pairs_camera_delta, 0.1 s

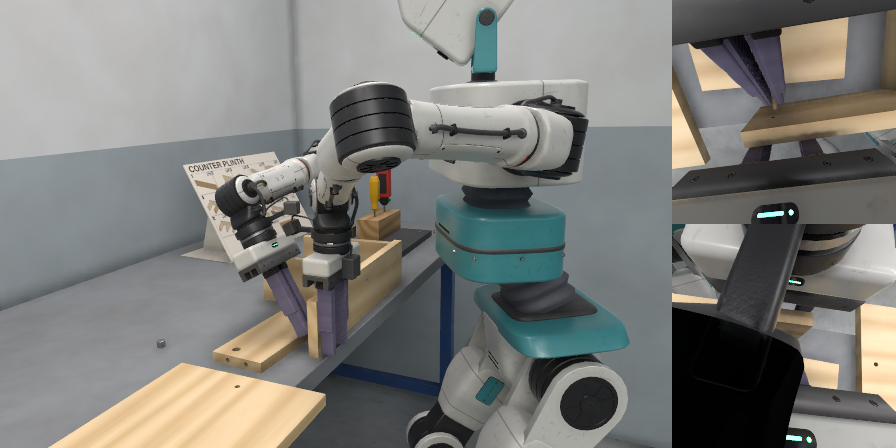R -55 181 966, 46 89 -2, -44 21 -88, 6. L -3 204 955, 2 98 22, 43 -21 88, 36. Base. Camera 420, -3 -98 -21

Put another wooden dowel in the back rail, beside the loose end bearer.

R: position x=+3 y=+2 z=+0 rotation rx=-0.4 ry=-0.2 rz=-1.2 grip=+16 | L: position x=+1 y=+0 z=-1 rotation rx=-0.4 ry=+0.1 rz=-0.4 | base forward=+0 left=+0 turn_left=+0.0
